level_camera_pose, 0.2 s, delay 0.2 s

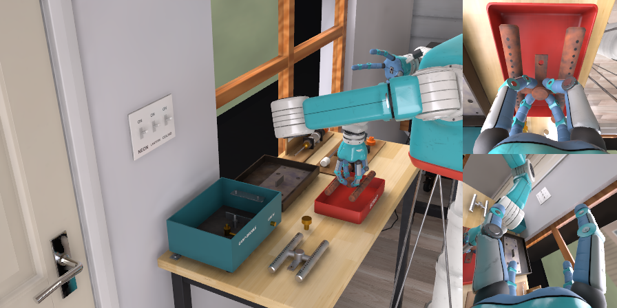R 386 475 1515, -88 7 -46, -47 -9 88, 126, tips 0 -73 123, 72 0 123, 0 72 123, -72 0 123. L 320 754 1401, 0 100 -1, 97 0 25, 18, tips 0 15 121, 15 0 122, 0 -17 121, -18 0 122. Base. Camera 824, -2 42 91, 100 4 0
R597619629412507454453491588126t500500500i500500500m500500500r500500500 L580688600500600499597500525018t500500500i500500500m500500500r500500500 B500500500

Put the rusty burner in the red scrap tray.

L580699600500600499596501527004t500467473i458500457m499542456r544500455
